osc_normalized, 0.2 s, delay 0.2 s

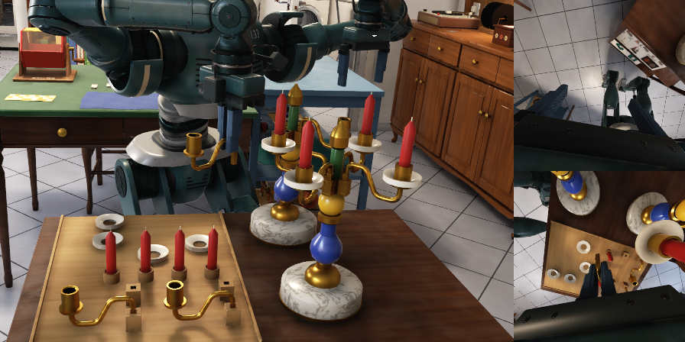R 480 -227 230, 0 1 -100, 99 13 0, 7. L 260 282 253, 0 0 -100, 0 -100 0, 110. Base. Camera 1258 -733 543, -75 55 -36, 57 82 7

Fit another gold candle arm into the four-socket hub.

[-0.033, 0.177, 0.104, -0.004, -0.002, 0.123, 0.99, 0.000, 0.000, 0.000, 0.000, 0.000, 0.000, -1.00, 0.000, 0.000, 0.000]
